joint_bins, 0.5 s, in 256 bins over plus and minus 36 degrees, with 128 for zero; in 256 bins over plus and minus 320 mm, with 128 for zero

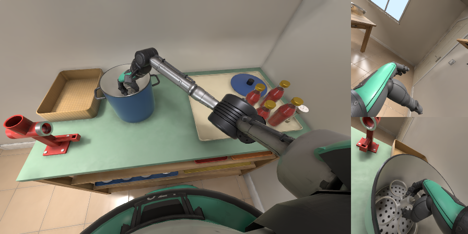R joints 57 0 -48 62 50 -65 -19, 567 106 102, -1 2 -100, 50 86 1, 38, tips 15 20 125, 24 73 126, 6 74 126, -10 40 65, -22 40 59. L joints -32 13 49 140 -16 -62 127, 276 613 256, 83 46 -32, 48 -87 -1, 96, tips 15 12 123, 21 -106 124, 4 -106 125, -13 -107 122, -28 -104 102. Torso joints 298. Base. Camera 104 -13 542, 56 -11 -82, -18 -98 1

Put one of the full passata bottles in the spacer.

137 129 132 139 129 113 136 153 128 124 128 128 131 128 128 132 128 128 128 128 128 128 128 128 128 128 128 128 128 128 255 128 128 128 128 128 128 128 128 128 128 128 128 128 128 128 128 128 128 128
